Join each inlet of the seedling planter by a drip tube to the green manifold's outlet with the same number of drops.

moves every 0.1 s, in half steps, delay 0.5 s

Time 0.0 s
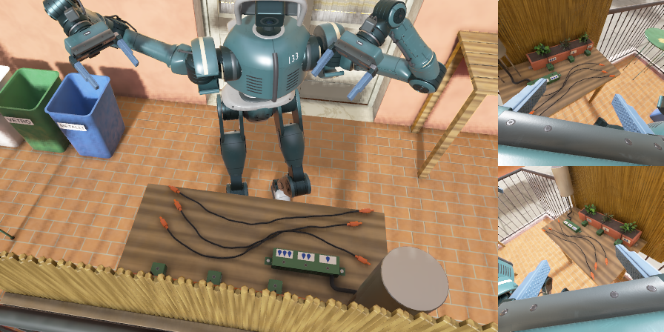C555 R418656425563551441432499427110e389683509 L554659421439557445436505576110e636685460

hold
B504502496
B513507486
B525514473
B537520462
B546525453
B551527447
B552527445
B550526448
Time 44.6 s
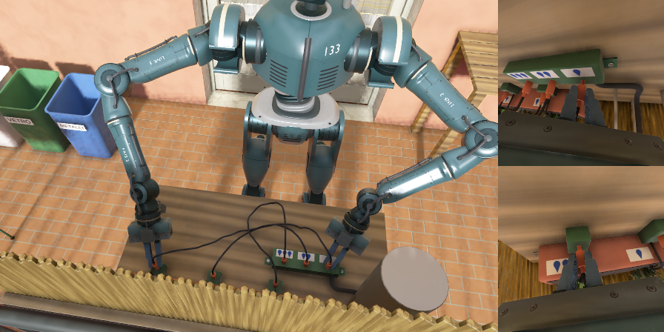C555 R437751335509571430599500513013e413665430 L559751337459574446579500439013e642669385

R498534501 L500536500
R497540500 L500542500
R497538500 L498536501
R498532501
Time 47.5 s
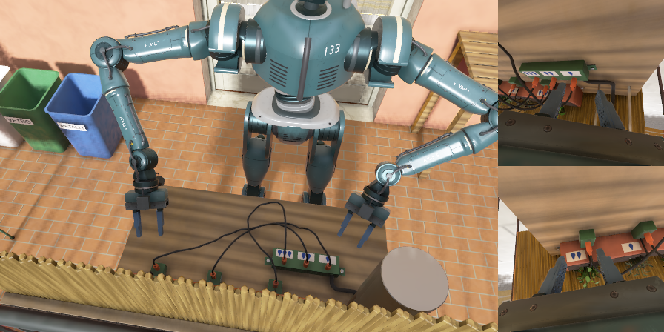C555 R431741356504568427600500506050e406660455 L575741353460569440583500445050e661665403

hold
hold
hold
hold
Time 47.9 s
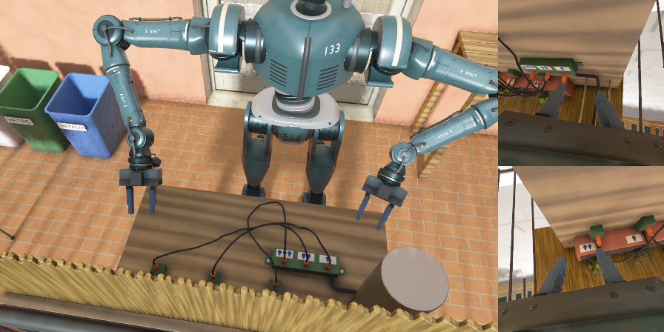C555 R425734368499564423600500499050e406655470 L587735362462565434587500450050e670662420

hold
hold
hold
hold
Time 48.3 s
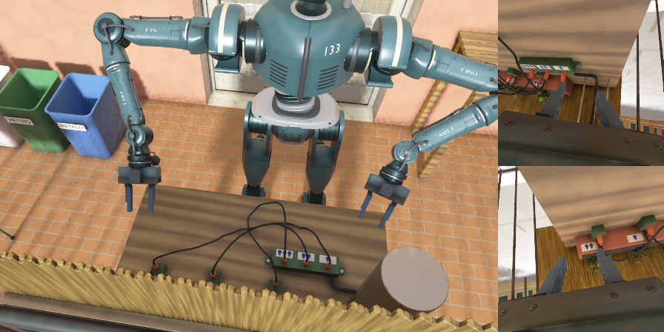C555 R424734369499564423600500499050e406655471 L588734362462564434587500450050e670661421

hold
hold
hold
hold
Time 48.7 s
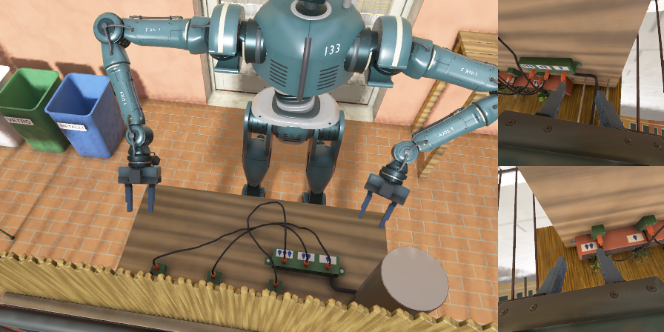C555 R424734369499564423600500499050e406655471 L588734362462564434587500450050e670661421

hold
hold
hold
hold
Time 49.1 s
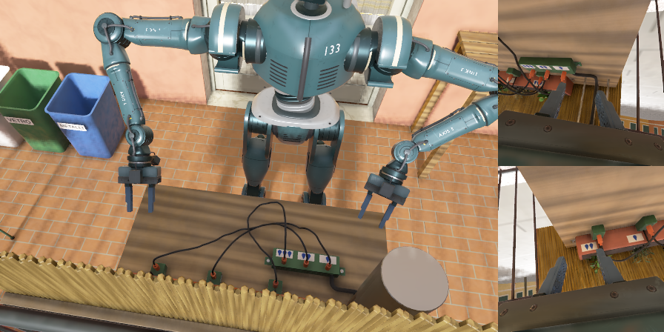C555 R424734369499564423600500499050e406655471 L588734362462564434587500450050e670661421

done
